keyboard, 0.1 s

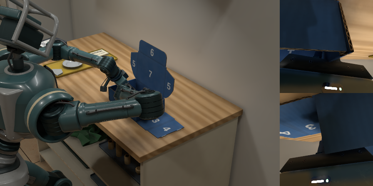R 63 921 1483, 63 61 48, -60 -1 80, 2. L -62 944 1679, 39 83 40, -55 -14 83, 22. Base. Camera 964, 0 50 87, 100 0 0

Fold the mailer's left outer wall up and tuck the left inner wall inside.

R> x2 L> d1 r8 w1 i1 l1 x1
